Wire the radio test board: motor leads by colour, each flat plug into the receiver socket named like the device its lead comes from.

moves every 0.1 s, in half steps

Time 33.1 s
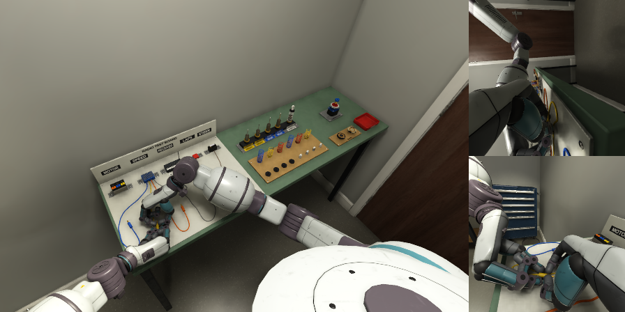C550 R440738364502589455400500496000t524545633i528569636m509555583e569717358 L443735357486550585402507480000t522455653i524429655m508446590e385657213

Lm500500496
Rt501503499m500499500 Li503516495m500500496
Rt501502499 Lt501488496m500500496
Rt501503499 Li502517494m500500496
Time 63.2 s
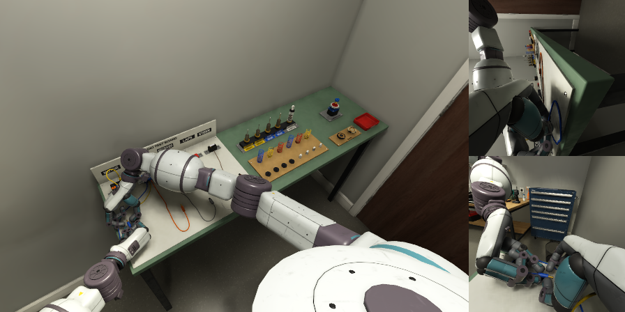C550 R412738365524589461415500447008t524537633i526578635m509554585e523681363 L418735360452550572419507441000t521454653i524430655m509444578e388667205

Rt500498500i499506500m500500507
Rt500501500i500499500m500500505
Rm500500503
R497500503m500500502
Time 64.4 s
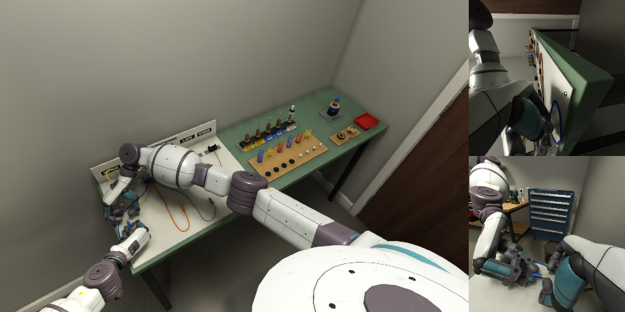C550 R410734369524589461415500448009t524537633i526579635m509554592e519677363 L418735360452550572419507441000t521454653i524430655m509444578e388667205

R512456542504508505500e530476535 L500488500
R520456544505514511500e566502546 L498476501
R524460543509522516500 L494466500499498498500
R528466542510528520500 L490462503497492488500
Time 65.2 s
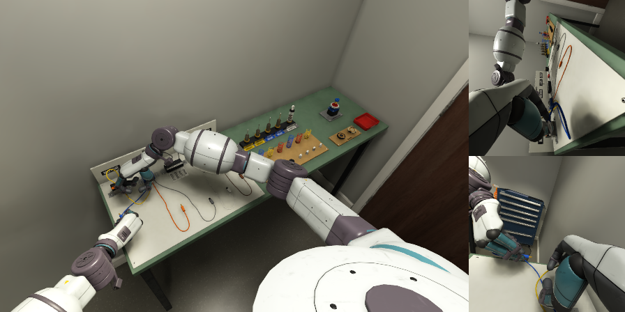C550 R419719389489595472404482478009t524537633i526579635m509554592e554682380 L414721361454564562433520429000t521454653i524430655m509444578e385657206

R528476548510526520500 L486468518496480470500
R526478549510528522500 L484470519496480470500e495480520
R526482549510528522500 L484474519494478471500
R524484549510526522500 L485476521494478469500
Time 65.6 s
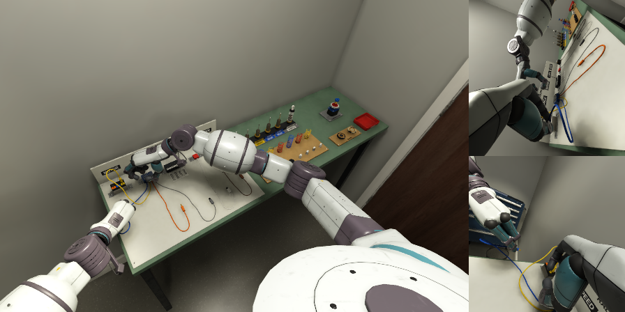C550 R424714400470594484405469496009t524537633i526579635m509554592e570686382 L411715365461576552451530418000t521454653i524430655m509444578e384653210

R522488552510526520500 L485478523495478468500
R519488553510528520500 L483478523496478470500
R519490553510528522500 L483480523494478471500
R516494552512528522500 L483482523494480471500
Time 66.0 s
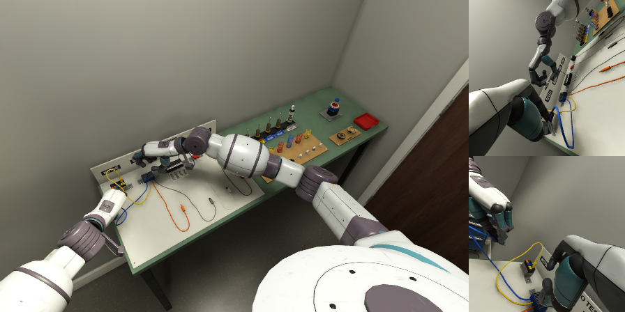C550 R427711412454589499412454512009t524537633i526579635m509554592e582690381 L408712370472586543473536411000t521454653i524430655m509444578e383652215

R513498555512528520500 L483484523496480470500
R506504552512526520500 L484486525496478470500
R500510552512528522500 L482488526494478471500
R490516548512528522500 L482488526494478471500e499492525
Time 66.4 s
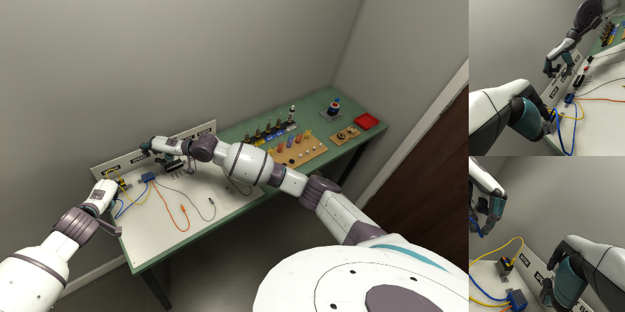C550 R428711424442580516424440524009t524537633i526579635m509554592e586698376 L405709375487593535496535406000t521454653i524430655m509444578e383651220

R485520543512526520500 L482490526496478470500e499490527
R480522534508522514500 L483490528496480470500e499494527
R481522522507516511500 L483494528494480471500
R487514512506510507500 L481494528494478471500
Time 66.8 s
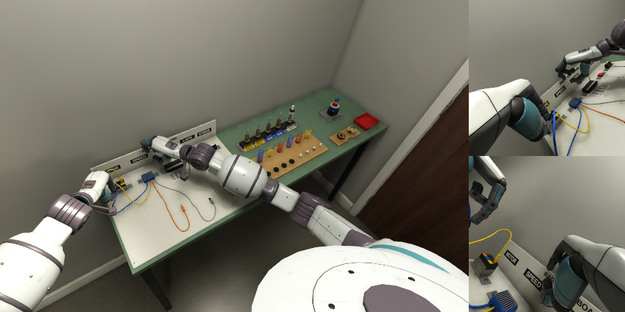C550 R424715431437573528434431530009t524537633i526579635m509554592e580711366 L402707381503595530519529406000t521454653i524430655m509444578e383650226

R493506506 L481496528496478470500
L483500529496478470500
L484502531494478471500
L484504531494480471500
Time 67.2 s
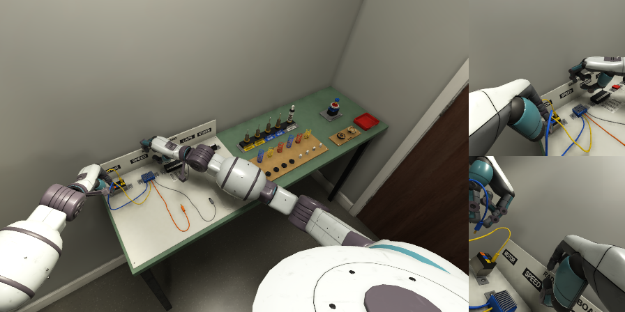C550 R423715432437572530435431530009t524537633i526579635m509554592e578713364 L399707387520594528539518410000t521454653i524430655m509444578e384651233

R498502501 L482506532496480470500
L482510534496478470500
L483514536494478471500e509508539
L483520538495480474500e509508541
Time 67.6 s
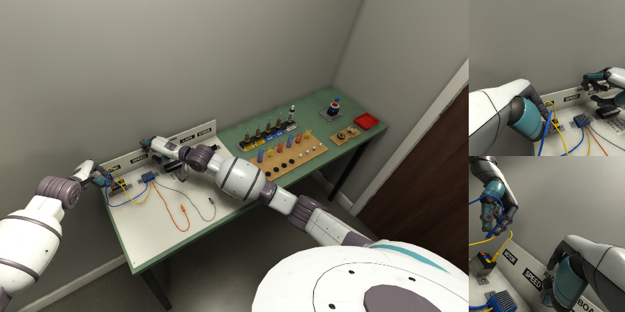C550 R423715432437572530435431530009t524537633i526579635m509554592e578713364 L396709395537588529556504417000t521454653i524430655m509444578e386653241

L483524538496484478500
L487526535499490488500
L489520530501496496500
L496514518
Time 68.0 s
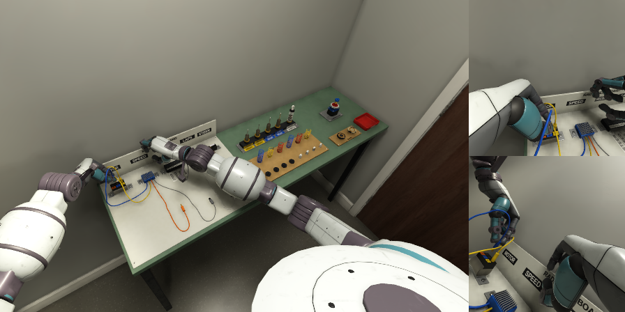C550 R423715432437572530435431530009t524537633i526579635m509554592e578713364 L394714402543585530560497420000t521454653i524430655m509444578e388656249

L500506506
hold
hold
hold
hold
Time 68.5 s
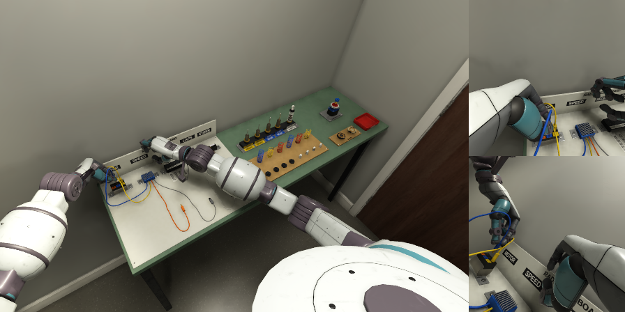C550 R423715432437572530435431530009t524537633i526579635m509554592e578713364 L394715402543585530561498420000t521454653i524430655m509444578e388657249

L499508502498500501500
L499514502496500501500
L501516502
L500512500
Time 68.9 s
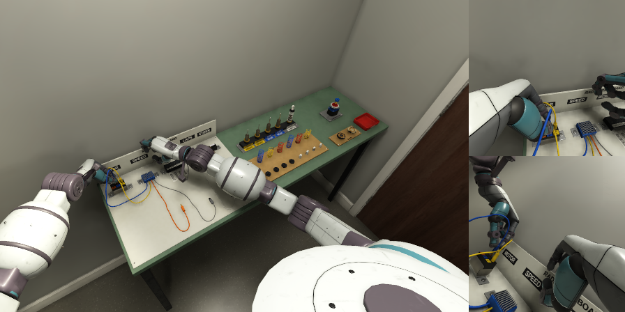C550 R423716432437572530435431530009t524537633i526579635m509554592e578713364 L394717403542586529561497420000t521454653i524430655m509444578e389657251

L500510500
L500508500
L500508500
L500506500
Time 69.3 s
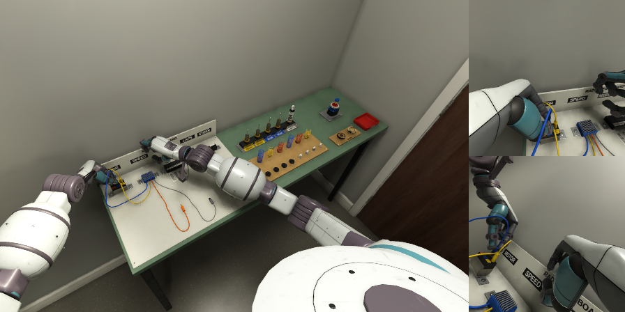C550 R423715432437572530435431530009t524537633i526579635m509554592e578713364 L394719403542586529561497420000t521454653i524430655m509444578e389658251

L500506500
L500508500
hold
hold
hold
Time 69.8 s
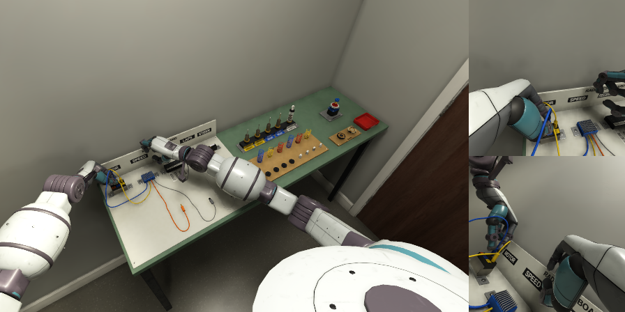C550 R423715432437572530435431530009t524537633i526579635m509554592e578713364 L394719403542586529561497420000t521454653i524430655m509444578e389659251

L500510500t502480493i503520493m500500501
L500516500t503477491i504523491
L500520500t503476491i504523490
L500520500
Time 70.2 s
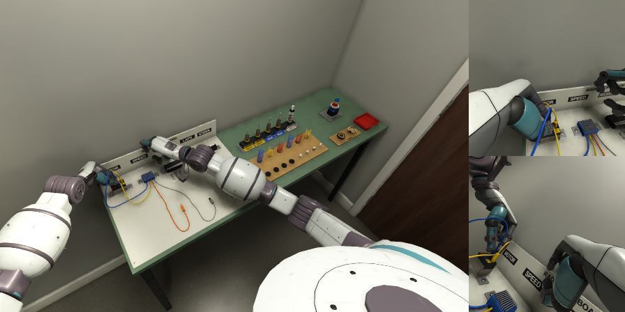C550 R423715432437572530435431530009t524537633i526579635m509554592e578713364 L394721403542586529561497420000t521454653i524431655m509444579e389659251

L500524500i505523490m500500499
L500526500e503502503
L502522501
Li489518492
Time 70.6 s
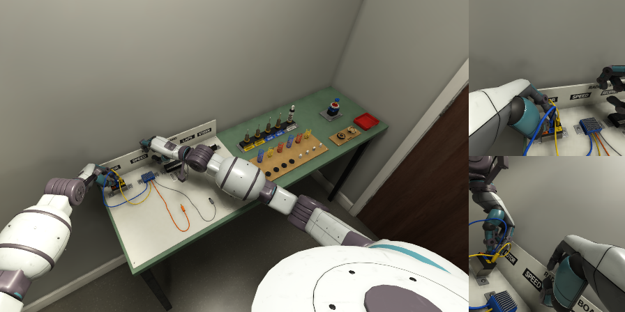C550 R423715432437572530435431530009t524537633i526579635m509554592e578713364 L392723403542586529561497421000t517444649i539437653m509444578e390660251

hold
hold
Lt509488496i501521491
hold
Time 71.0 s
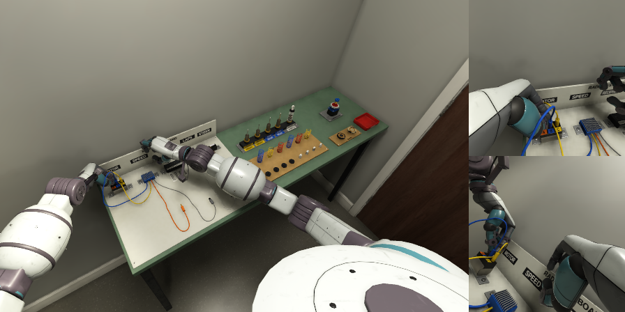C550 R423716432437572530435431530009t524537633i526579635m509554592e578713364 L392724403542586529561497421000t517440648i530435654m509444578e390660252

L508506498
hold
hold
Lt504492497
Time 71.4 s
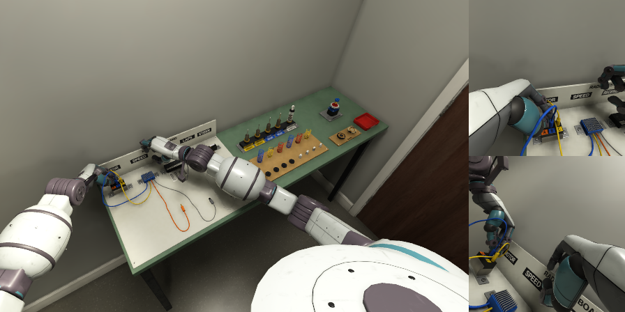C550 R423716432437572530435431530009t524537633i526579635m509554592e578713364 L392724403542586529561497421000t519438648i535436654m509444578e390660252

hold
hold
hold
L510496497t504495497i494517492m500500501
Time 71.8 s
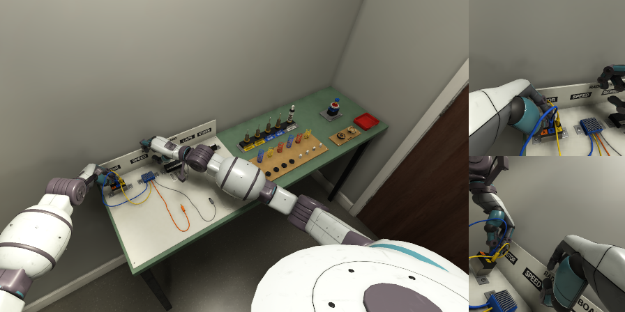C550 R423716432437572530435431530009t524537633i526579635m509554592e578713364 L392724403542586529561497421000t519437648i535436654m509444578e390660252

L510494497t503505501i492507496m500499504
Lt502518505i491495500m500503508
L507496496t502524507i494489501m500502512
L507496496i498490501
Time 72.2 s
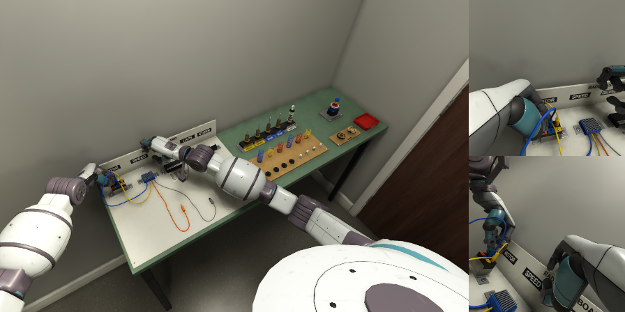C550 R423716432437572530435431530009t524537633i526579635m509554592e578713364 L393723403542586529561497421000t517449650i525429654m509446588e390660251

L508494500t506518506i498493501m500499507
L505492503t504509502
L503494503t501503500
L501496502t500500499
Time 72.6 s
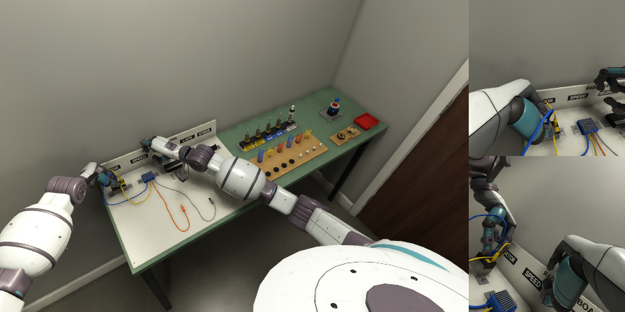C550 R423715432437572530435431530009t524537633i526579635m509554592e578713364 L394722403542586529561497420006t522461654i524424655m509445593e390659251

hold
hold
hold
Li500502500
Lt500497501i501505500
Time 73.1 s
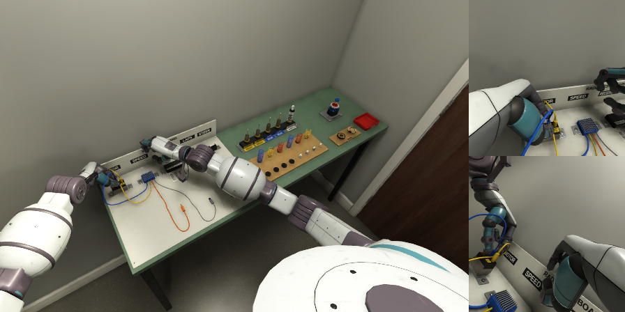C550 R423715432437572530435431530009t524537633i526579635m509554592e578713364 L394722403542586529561497420004t522460653i524425655m509445593e390659252

hold
Lt500496500i501505500
Lt500494500i500505500
Lt500498500i500501500
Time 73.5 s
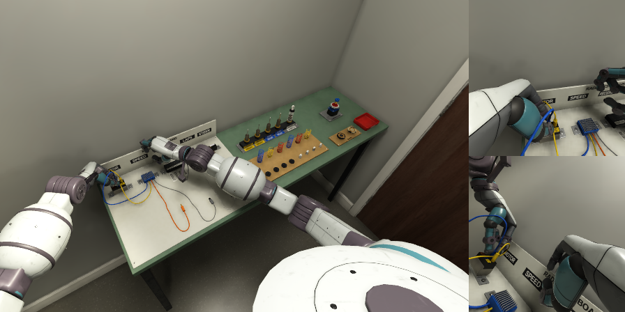C550 R423715432437572530435431530009t524537633i526579635m509554592e578713364 L394722403542586529561497420000t522457654i524429656m509445593e390659252

Lt500492498i501508498m500500498
Lt501484495i502515495m500501496
Lt502480493i503519493
Lm500500496
Lt502484495i503516494m500500496
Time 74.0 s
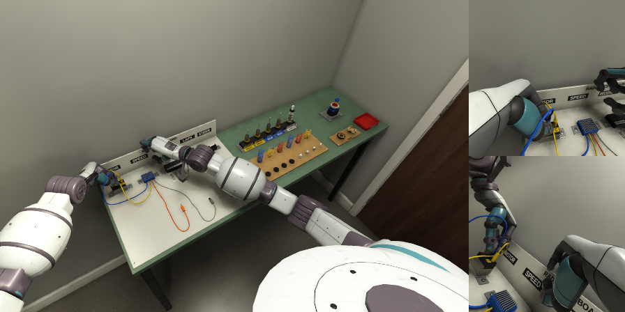C550 R423715432437572530435431530009t524537633i526579635m509554592e578713364 L394722403542586529561497420000t521455653i524431655m509446589e390659251

Lt501490497i502510497m500500496
Lt501491497i501509497m500500496
Lm500500496
Lt501491498m500500496
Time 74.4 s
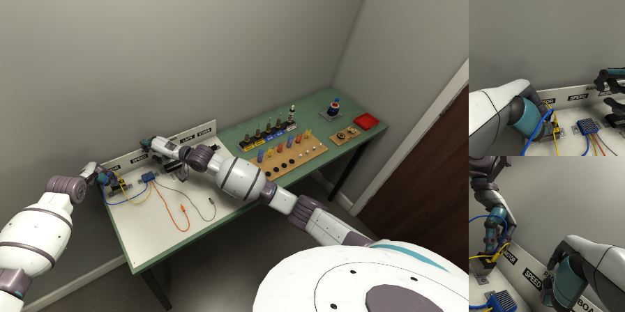C550 R423715432437572530435431530009t524537633i526579635m509554592e578713364 L394722403542586529561497420000t521455653i524430655m509446584e390659252

Lm500500496
hold
Lt501490497m500499498
Lt501489497i502511497m500499498
hold
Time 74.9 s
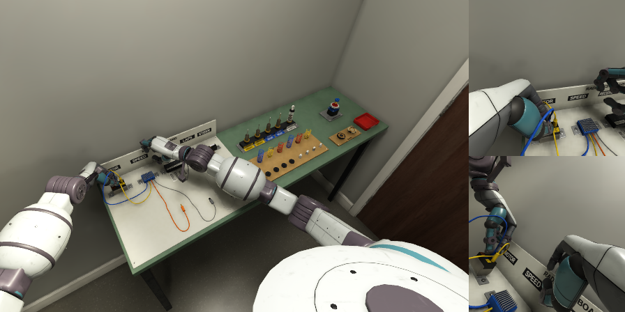C550 R423715432437572530435431530009t524537633i526579635m509554592e578713364 L394722403542586529561497420000t521455654i524430656m509445579e390659251

L500500500
L500498500
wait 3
Lt501490497i501510497m500500501
L502500499t501497498i500502498m500501506
Lt500505499i499494499m500502510
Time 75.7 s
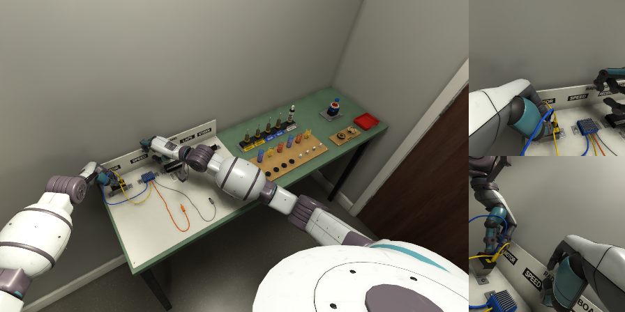C550 R423715432437572530435431530009t524537633i526579635m509554592e578713364 L394722403542586529561497420000t521455653i524429655m509445582e390659251

L500500500t501507500i499492499m500500508
Lt501508500i499491499m500500504
Lt500505500i499494500m500500503
L495492497t500502500i500498500m500500503
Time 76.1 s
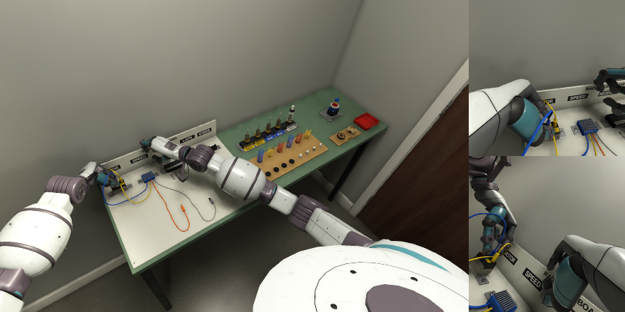C550 R423715432437572530435431530009t524537633i526579635m509554592e578713364 L394721403542586529561497420009t521463653i523421654m509446589e390659251

L490480492
L484466488m500500503
L479458485t500499500
L479458485
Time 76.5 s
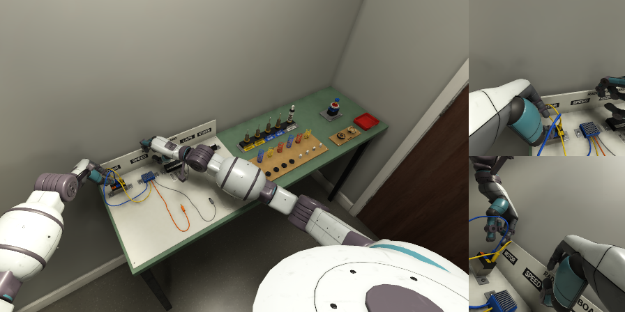C550 R423715432437572530435431530009t524537633i526579635m509554592e578713364 L390714400542586529561497421009t521463653i524421655m509446592e388657249

L482466488e492478488
L490478494
L495490497
hold
hold
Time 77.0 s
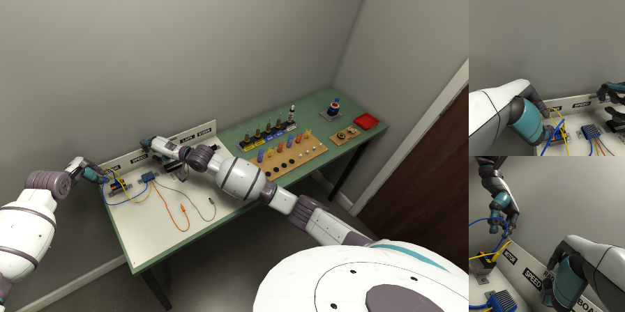C550 R423716432437572530435431530009t524537633i526579635m509554592e578713364 L388710399542586529561497420008t521462653i524421655m509446592e387654247

hold
R508494490497496497500 L522494488503508510500
R517490479494490491500 L544488478506516521500
R524484473492486488500 L555484473505520528500
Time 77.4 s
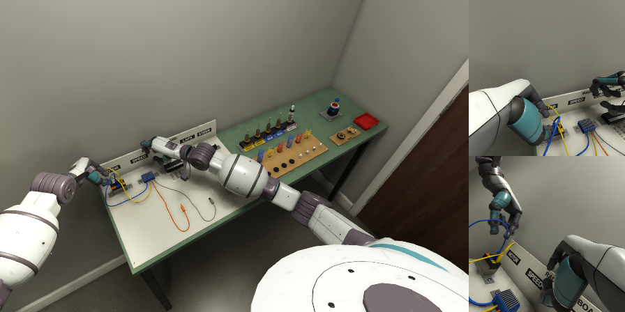C550 R425714429439575525431434529009t524537633i526579635m509554592e581710367 L394708396535589528554505416008t521462653i524421655m509446592e386653244

R523486471492482486500 L557484472506522529500
R523490471492482486500 L555488475508522529500
R522494473492482486500e535440546 L553494475507522527500e493490473
R522496473492482486500 L553496475505522528500
